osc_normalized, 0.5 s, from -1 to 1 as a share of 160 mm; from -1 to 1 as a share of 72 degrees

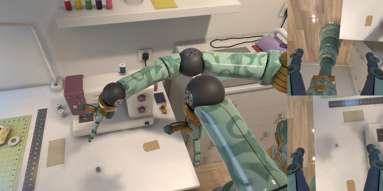R 607 -252 342, 55 -1 -84, -1 -100 0, 83, tips 0 -50 96, 0 49 97. L 354 -54 488, 0 0 -100, 0 -100 0, 83, tips 0 50 96, 0 -49 97. Camera 508 168 922, -13 -67 -73, -98 19 0

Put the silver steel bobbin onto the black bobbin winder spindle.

[0.000, -0.001, -0.233, 0.001, 0.002, -0.001, -1.00, 0.000, 0.000, 0.000, 0.000, 0.000, 0.000, 0.003, 0.001, -0.230, 0.000, 0.000, 0.000, -1.00, 0.000, 0.000, 0.000, 0.000, 0.000, 0.000]
